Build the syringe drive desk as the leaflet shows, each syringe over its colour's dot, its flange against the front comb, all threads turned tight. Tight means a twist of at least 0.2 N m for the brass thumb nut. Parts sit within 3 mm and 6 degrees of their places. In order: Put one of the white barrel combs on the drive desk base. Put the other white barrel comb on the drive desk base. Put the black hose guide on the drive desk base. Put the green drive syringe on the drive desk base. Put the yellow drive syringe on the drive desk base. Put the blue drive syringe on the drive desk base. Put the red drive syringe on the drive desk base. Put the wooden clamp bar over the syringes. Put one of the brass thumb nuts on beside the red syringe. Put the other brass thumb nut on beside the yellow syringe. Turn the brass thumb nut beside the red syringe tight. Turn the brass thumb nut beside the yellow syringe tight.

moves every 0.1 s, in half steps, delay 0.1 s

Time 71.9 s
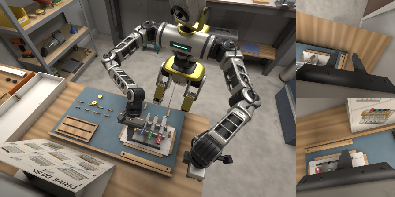C552 R475670321483585450405500532000e454629414 L542661289500600500468499405042e593619338

R438520480504500500500
R473532492502500500500
R494526496
hold
hold
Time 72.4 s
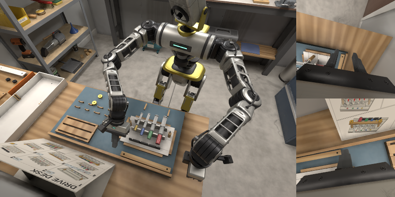C552 R463675317485587453405501532000e455631413 L542661289500600500468500405042e593619338

hold
hold
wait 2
R500520496
R497540492
R499550492
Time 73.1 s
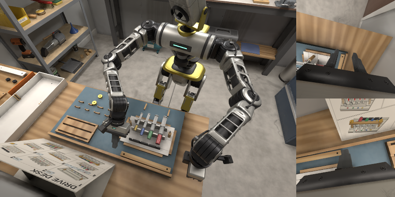C552 R463678317484587453405500532000e456633413 L542661289500600500468499405042e593619338

R502548494
R508536495
R512524495
R522510492
R529504490
